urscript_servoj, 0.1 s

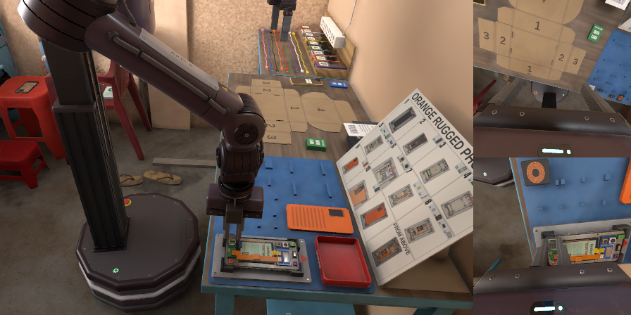R joints 52 95 -88 98 -53 -1 13, 299 -535 45, 0 0 -100, 98 -20 0, 15. L joints 118 9 -111 82 -78 30 161, 512 16 314, 0 0 -100, 0 -100 0, 110. Torso joints 797. Base. Camera 199 -1003 607, 16 78 -60, 99 -16 6
servoj([0.8994, 1.6666, -1.5324, 1.7031, -0.9304, -0.0166, 0.2279]) # right
rq_move(221) # right
servoj([2.0629, 0.1636, -1.9335, 1.4325, -1.3676, 0.5165, 2.8039]) # left
rq_move(0) # left
set_torso([0.797])
set_base([0.000, 0.000, 0.0000])

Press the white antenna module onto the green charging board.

servoj([0.8991, 1.6664, -1.5320, 1.7040, -0.9302, -0.0181, 0.2285]) # right
rq_move(234) # right
servoj([2.0633, 0.1638, -1.9330, 1.4334, -1.3679, 0.5163, 2.8047]) # left
set_base([0.000, 0.000, 0.0003])
